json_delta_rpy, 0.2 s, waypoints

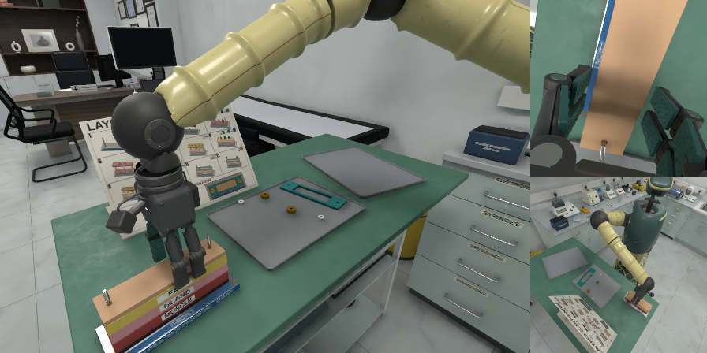R 720 170 103, 1 -1 -100, 97 -25 1, 68. Camera 404 385 431, 48 -75 -44, -85 -53 -2

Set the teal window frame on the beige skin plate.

{"arm": {"position": {"x": 0.0, "y": -4.1, "z": 22.2}, "rotation": {"roll": 0.0, "pitch": 0.0, "yaw": -0.8}}}
